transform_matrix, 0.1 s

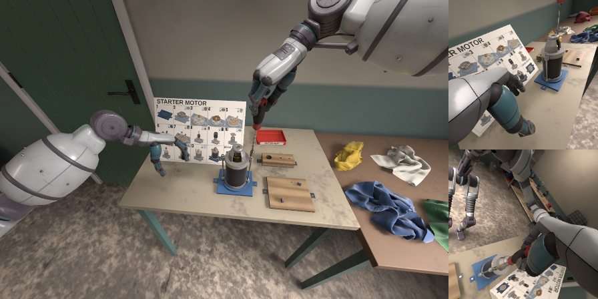R 642 -58 373, 11 17 -98, -60 80 7, 11, tips 22 37 152, 23 82 155, 9 55 79. L 619 245 125, -18 -25 -95, -81 58 0, 84, tips 22 -6 153, 34 -110 155, 9 -110 154. Base. Camera 207 9 611, 72 7 -69, 9 -100 0
right matrix: -0.794 -0.598 0.107 0.642 -0.578 0.798 0.169 -0.058 -0.187 0.073 -0.980 0.373; gripper: 0.011; thumb: 0.022 0.037 0.152; index: 0.023 0.082 0.155; middle: 0.009 0.055 0.079
left matrix: -0.554 -0.813 -0.182 0.619 -0.773 0.583 -0.249 0.245 0.309 0.003 -0.951 0.125; gripper: 0.084; thumb: 0.022 -0.006 0.153; index: 0.034 -0.110 0.155; middle: 0.009 -0.110 0.154
base: 0.000 0.000 0.000

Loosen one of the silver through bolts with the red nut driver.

right matrix: -0.803 -0.587 0.106 0.641 -0.569 0.807 0.159 -0.058 -0.179 0.067 -0.982 0.383; gripper: 0.000; thumb: 0.027 0.078 0.135; index: 0.031 0.041 0.136
left matrix: -0.554 -0.813 -0.181 0.618 -0.773 0.583 -0.250 0.244 0.309 0.001 -0.951 0.126; gripper: 0.085; thumb: 0.022 -0.005 0.153; middle: 0.009 -0.111 0.154
